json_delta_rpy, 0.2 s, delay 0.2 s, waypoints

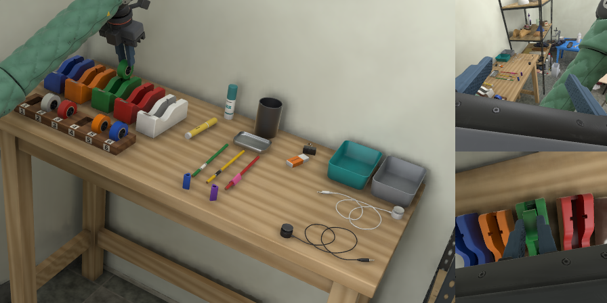R 860 -455 110, 26 -17 -95, -53 -85 1, 18. L 432 -65 474, -24 -96 -14, -90 27 -33, 110. Camera -644 -503 777, 84 -14 -52, -9 -99 13

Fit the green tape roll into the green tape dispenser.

{"right": {"position": {"x": 0.1, "y": -0.4, "z": -11.3}, "rotation": {"roll": 0.0, "pitch": -0.9, "yaw": 0.1}, "grip": 0.01}, "left": {"position": {"x": 0.2, "y": 0.4, "z": 0.0}, "rotation": {"roll": 0.0, "pitch": -0.1, "yaw": 0.0}}}
